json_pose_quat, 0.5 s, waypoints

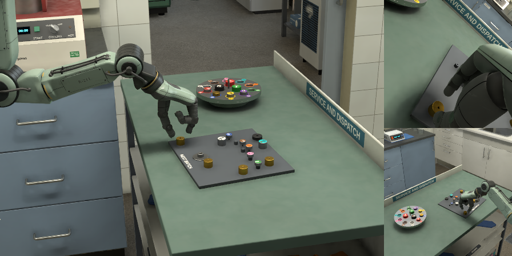R 496 -74 934, 5 0 -100, 100 5 5, 17, tips 20 31 149, 21 82 150, 8 52 89, -14 49 80. Base. Camera 75 -1654 1640, 25 88 -39, 96 -29 -3
{"arm": {"position": [0.496, -0.074, 0.934], "rotation": [0.016, 0.687, 0.726, 0.019], "gripper": 0.017, "thumb": [0.020, 0.031, 0.149], "index": [0.021, 0.082, 0.150], "middle": [0.008, 0.052, 0.089], "ring": [-0.014, 0.049, 0.080]}, "base": [0.000, 0.000, 0.000]}

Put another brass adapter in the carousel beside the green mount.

{"arm": {"position": [0.496, -0.074, 0.915], "rotation": [0.016, 0.688, 0.726, 0.018], "gripper": 0.016, "thumb": [0.020, 0.031, 0.148], "middle": [0.008, 0.053, 0.089]}}
